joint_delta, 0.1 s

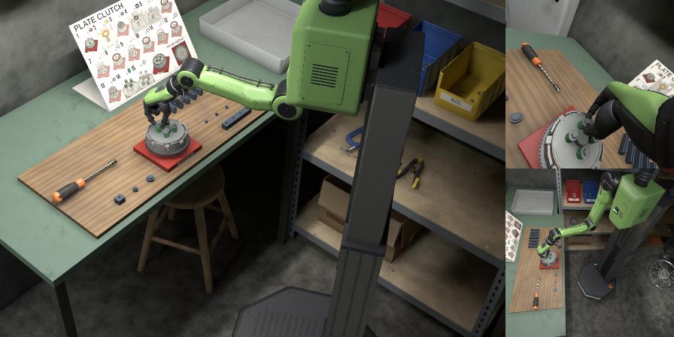R joints 9 3 93 -65 5, 542 -183 975, 0 0 -100, 100 -9 0, 4, tips 11 33 125, 17 61 126, 7 45 76, -10 40 68. Torso joints 928. Base. Camera -66 1321 2317, 15 -71 -69, -97 -24 4

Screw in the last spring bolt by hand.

R500499498501500501t504499500i498502500m500500500r500500499 B500500500
